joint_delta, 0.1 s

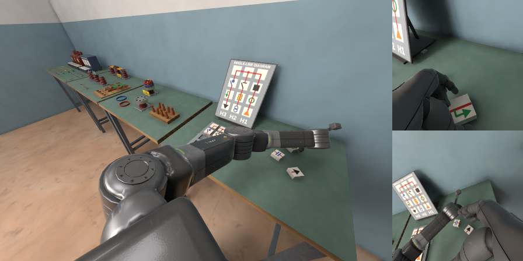R joints 73 41 -35 108 -90 73 -100, 461 -63 372, -22 87 -45, 97 14 -20, 96, tips 15 -12 123, 21 106 124, 4 106 125, -13 107 122, -28 104 102. L joints 74 10 -72 42 24 -76 119, 727 202 30, 40 -12 -91, -28 -96 0, 39, tips 15 -9 124, 15 -84 125, 6 -44 74, -10 -40 66, -22 -39 59. Torso joints 297. Base. Head 57 39. Camera 59 71 547, 40 65 -64, 84 -54 -3

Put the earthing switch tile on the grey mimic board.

L496496499491496508503501t500500500i500500500m500500499l500500499 B500500500 E499500
